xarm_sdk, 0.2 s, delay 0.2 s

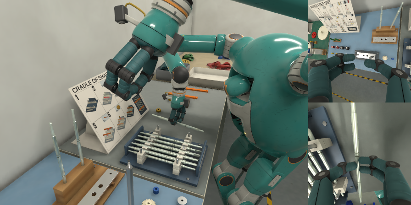R 385 -53 55, 2 1 -100, -66 -75 -2, 2, tips 0 -14 129, 12 6 131, -12 6 130. L 615 410 411, 51 10 -86, -43 -83 -35, 19, tips 0 18 129, 12 -17 131, -12 -17 130. Base. Camera 611 735 554, -14 -89 -43, -99 15 1
right.set_servo_cartesian([384.6, -52.9, 55.2, -178.8, -0.4, -41.6])
right.set_gripper_position(15)
right.move_thumb(0.0, -13.6, 128.8)
right.move_index(11.5, 5.6, 130.5)
right.move_middle(-11.5, 6.1, 130.0)
left.set_servo_cartesian([615.4, 409.9, 411.1, -157.9, -22.5, -35.9])
left.set_gripper_position(125)
left.move_thumb(0.0, 18.4, 129.4)
left.move_index(11.5, -17.5, 130.6)
left.move_middle(-11.5, -16.9, 130.5)
base.move(0.0, 0.0, 0.0)

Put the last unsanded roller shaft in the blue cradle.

right.set_servo_cartesian([395.7, -30.0, 134.0, -176.5, 3.9, -82.5])
right.set_gripper_position(0)
right.move_thumb(0.0, 4.3, 116.5)
right.move_index(11.5, -11.2, 118.9)
right.move_middle(-11.5, -8.7, 120.1)
left.set_servo_cartesian([615.3, 410.2, 410.7, -158.0, -22.4, -35.9])
left.set_gripper_position(126)
left.move_thumb(0.0, 18.6, 129.5)
left.move_index(11.5, -17.6, 130.5)
left.move_middle(-11.5, -17.1, 130.5)
base.move(0.0, -0.1, 0.0)
